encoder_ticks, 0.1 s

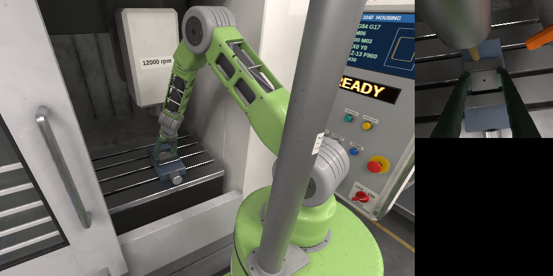R joints -16 46 107 -116 10 130, 754 151 956, 53 0 -85, 0 -100 0, 69. Torso joints 104. Camera -162 378 1596, 76 -39 -51, -46 -89 0
1862,2569,3268,732,2157,3527,69,104

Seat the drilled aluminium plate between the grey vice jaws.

1863,2570,3269,709,2154,3543,82,104
